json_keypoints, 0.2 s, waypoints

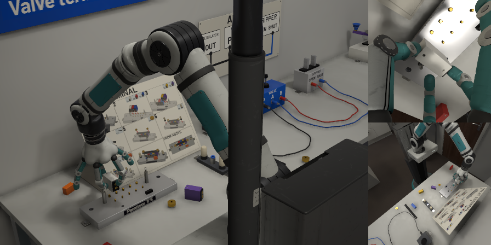R 618 49 104, 3 -17 -99, -97 21 -7, 49, tips 0 -33 146, 89 -29 145, 21 30 147, -16 22 144, -89 -29 145. Base. Camera -527 703 935, 68 -57 -45, -66 -75 -3
{"arm": {"points": [614.2, 69.3, 222.5, 651.1, 41.8, 106.5, 584.2, 56.5, 102.0], "thumb": [0.0, -33.0, 146.1], "index": [89.1, -29.0, 145.0], "middle": [21.1, 30.3, 146.6], "ring": [-16.0, 21.8, 143.7], "little": [-89.1, -29.0, 145.0]}, "base": [0.0, 0.0, 0.000]}

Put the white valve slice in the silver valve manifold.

{"arm": {"points": [614.3, 74.1, 205.9, 644.2, 48.1, 89.5, 591.4, 57.5, 86.3], "thumb": [0.0, -25.3, 143.5], "index": [89.6, -29.2, 145.0], "middle": [16.3, 19.5, 143.2], "ring": [-16.2, 22.2, 143.5], "little": [-89.6, -29.2, 145.0]}, "base": [-0.1, -0.1, 0.000]}
